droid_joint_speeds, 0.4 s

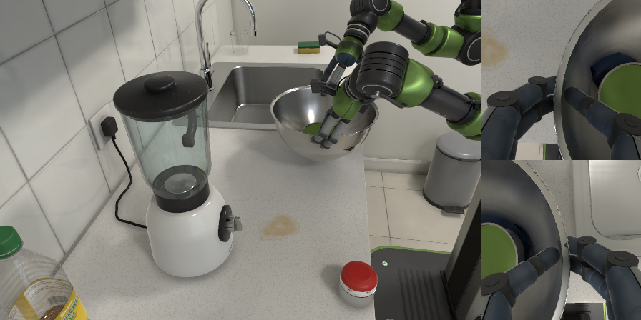R joints -23 -12 132 32 -81 109, 429 -28 320, 44 7 -90, 3 -100 -6, 0, tips 0 -10 144, 12 6 146, -12 9 147. L joints 18 -13 133 51 -104 82, 430 216 319, 43 -7 -90, -3 -100 6, 0, tips 0 11 144, 12 -4 146, -12 -7 146. Torso joints 749. Camera 422 945 784, 21 -78 -58, -97 -21 -7

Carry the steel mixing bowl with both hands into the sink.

[0.70, 0.16, -0.15, 0.39, -0.38, -0.47, 1.00, 0.000, 0.000, 0.000, 0.000, 0.000, 0.000, 0.000, 0.000, 0.000, -0.69, 0.21, -0.19, -0.29, 0.42, 0.42, 1.00, 0.000, 0.000, 0.000, 0.000, 0.000, 0.000, 0.000, 0.000, 0.000, 0.000]
